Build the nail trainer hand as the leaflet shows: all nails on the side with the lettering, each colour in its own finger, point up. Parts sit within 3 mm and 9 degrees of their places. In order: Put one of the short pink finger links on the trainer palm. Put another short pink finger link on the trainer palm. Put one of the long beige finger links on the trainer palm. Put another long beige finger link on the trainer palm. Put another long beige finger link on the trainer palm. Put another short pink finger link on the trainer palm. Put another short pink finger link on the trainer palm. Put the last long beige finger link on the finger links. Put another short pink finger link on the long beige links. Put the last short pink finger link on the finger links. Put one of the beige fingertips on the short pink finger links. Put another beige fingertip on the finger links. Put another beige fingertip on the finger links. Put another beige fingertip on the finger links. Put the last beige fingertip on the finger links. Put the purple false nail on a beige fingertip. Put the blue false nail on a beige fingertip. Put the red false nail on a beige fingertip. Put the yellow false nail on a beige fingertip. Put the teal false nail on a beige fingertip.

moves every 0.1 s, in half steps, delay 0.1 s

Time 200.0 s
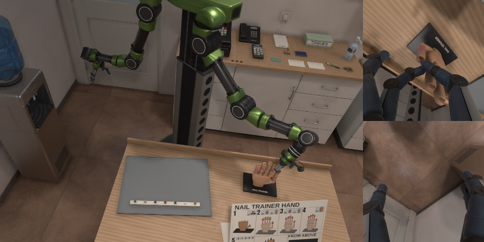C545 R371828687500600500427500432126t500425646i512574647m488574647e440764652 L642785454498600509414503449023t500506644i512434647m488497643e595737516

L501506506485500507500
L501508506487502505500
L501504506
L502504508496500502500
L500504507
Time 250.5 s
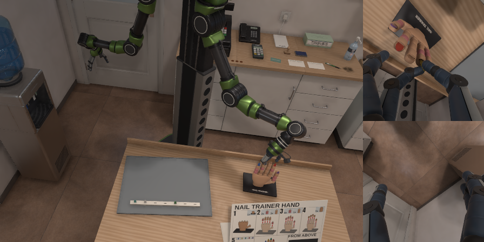C545 R371801687500600500427500432126t500425646i512574647m488574647e440738652 L623776459488599505413493451024t500506644i512434647m488496644e583724524

L504498501498500510500
hold
L501498503
hold
hold
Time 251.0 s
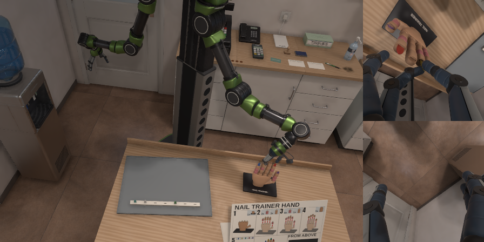C545 R371801687500600500427500432126t500425646i512574647m488574647e440738652 L624776458481598504414485451024t500506644i512434647m488496644e587722523

Lt500501500m500497500
hold
Lm500497500
Lt500499499m500497499
Lt500499500m500497500
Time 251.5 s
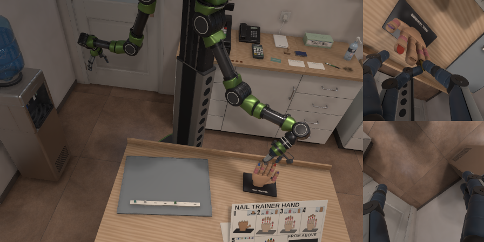C545 R371801687500600500427500432126t500425646i512574647m488574647e440738652 L624776458481598504414485451026t500507644i512434647m488493644e587722523

Lm500496501
Lm500494502
Lm500494502
Lm500494501
Lm500496501
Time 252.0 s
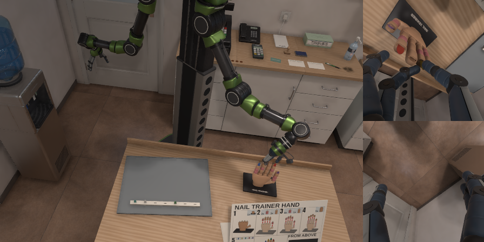C545 R371801687500600500427500432126t500425646i512574647m488574647e440738652 L624776458481598504414485451028t500506644i512434647m488487646e587722523

hold
hold
Lt500503499m500499500
hold
Lt500504500
Lt500506501
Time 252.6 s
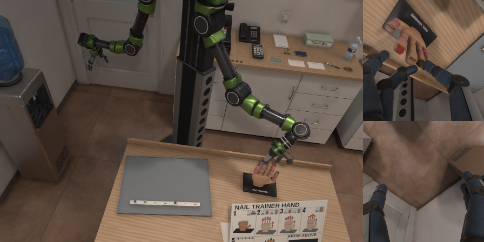C545 R371801687500600500427500432126t500425646i512574647m488574647e440738652 L624776458481598504414485451032t500508644i512434647m488483646e587722523

Lt500506501
Lt500506501
Lt500506501
Lt500506501
hold
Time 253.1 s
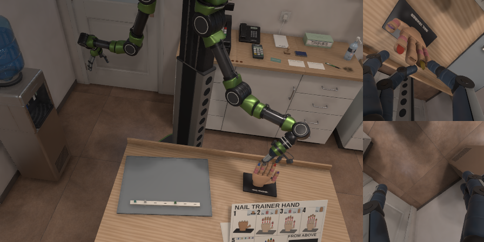C545 R371801687500600500427500432126t500425646i512574647m488574647e440738652 L624776458481598504414485451041t500516645i512434647m488482646e587722523

hold
hold
L501494503
L500486500
L500478500498498499500
L500474500
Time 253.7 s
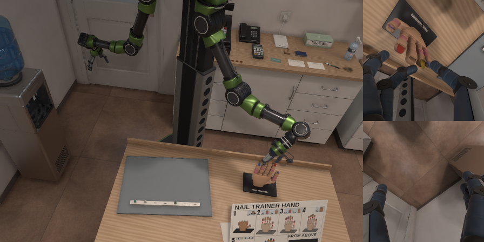C545 R371801687500600500427500432126t500425646i512574647m488574647e440738652 L624775458481598504414485451045t500520645i512434647m488482646e587722523

L493478503497496501500
L484484509
L466492513497496501500
L449496518
L423498520
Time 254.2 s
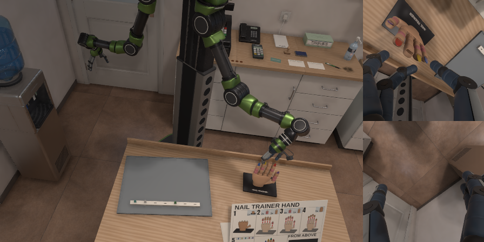C545 R371801687500600500427500432126t500425646i512574647m488574647e440738652 L622771459481598502415484449045t500520645i512434647m488482646e584724525

L400498521500498500500
L375498523502498501500
L354498521503500502500
L339500518503500502500
L331502512502498504500
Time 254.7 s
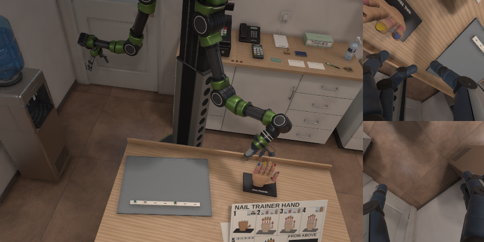C545 R371801687500600500427500432126t500425646i512574647m488574647e440738652 L599771462481598502416485448045t500520646i512434647m488482646e568734535

L326508506501496503500
L326512499501496503500
L324522490501496503500
L327530480499496502500
L325540471499494502500
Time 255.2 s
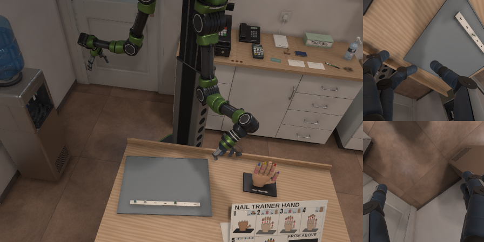C545 R370802687500600500427500432126t500425646i512574647m488574647e440738652 L561773462481598503417485446045t500520646i512434647m488482646e551740546

L326546467
L328550461499494502500
L329550455
L332548444498494503500
L334548438
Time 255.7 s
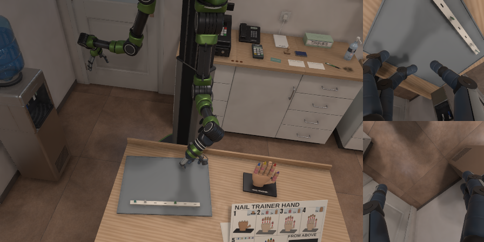C545 R370802687500600500427500432126t500425646i512574647m488574647e440738652 L522783454481598503419486443045t500520646i512434647m488482646e544741548

L334550434498494503500
L338550432
L350550433497496501500
L363548434497496501500
L384546439
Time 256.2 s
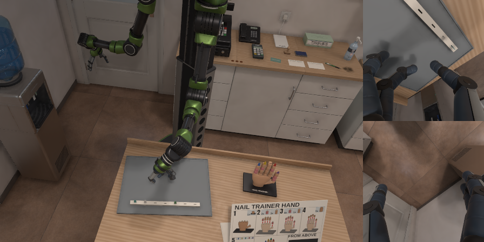C545 R370802687500600500427500432126t500425646i512574647m488574647e440738652 L490792442480598502421485441045t500520646i512434647m488482646e535737533

L403540443
L429532451499498502500
L452522460
L473514472497498501500
L487506484497498501500
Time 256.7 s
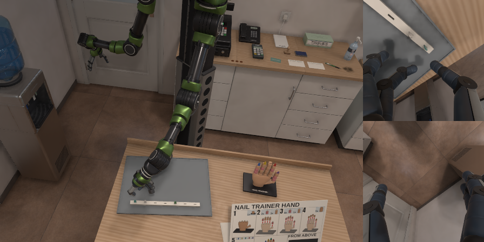C545 R370802687500600500427500432126t500425646i512574647m488574647e440738652 L466802428480598502422485439045t500520646i512434647m488482646e523726515

hold
L499498497
hold
hold
hold
